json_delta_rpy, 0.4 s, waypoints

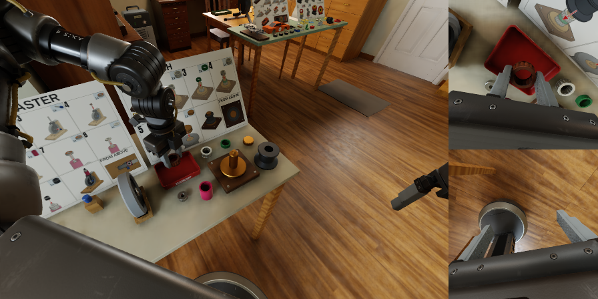R 392 -324 939, 0 0 -100, 0 -100 0, 110. L 416 287 847, 0 0 -100, 97 -24 0, 40. Base. Head 18 48. Camera 126 24 1288, 64 21 -74, 31 -95 0

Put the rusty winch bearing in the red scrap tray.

{"right": {"position": {"x": -0.5, "y": 0.0, "z": 0.3}}, "left": {"position": {"x": -0.2, "y": -0.8, "z": -7.7}, "rotation": {"roll": 0.0, "pitch": -0.1, "yaw": 0.0}, "grip": 0.28}, "head": {"pan": -0.1, "tilt": 0.0}}
